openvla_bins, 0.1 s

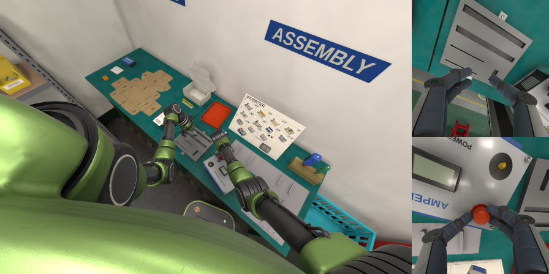R 106 131 991, -10 43 89, -86 -49 14, 26, tips 0 -23 144, 12 20 146, -12 21 146. L -111 -11 998, 1 49 87, 95 27 -16, 30, tips 0 24 146, 12 -23 146, -12 -23 146. Base. Camera 1015, 0 -49 -87

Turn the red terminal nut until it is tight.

128 128 128 129 107 91 53 128 128 128 128 128 128 128 128 128 128 128 128 128 128 128 62 128 128 128 128 128 128 128 128 128 128 128 128
